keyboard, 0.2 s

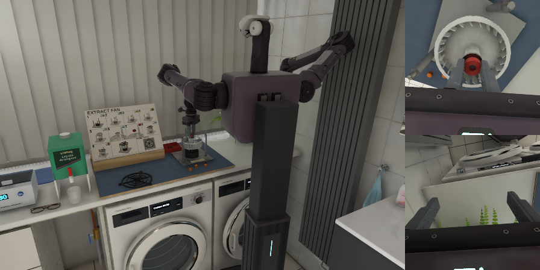R 472 424 1514, 0 100 0, -93 0 -37, 110. L -70 569 1566, 0 100 0, 68 0 73, 25. Base. Camera 739, 0 34 94, 100 0 0

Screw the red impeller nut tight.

L> e24 x25
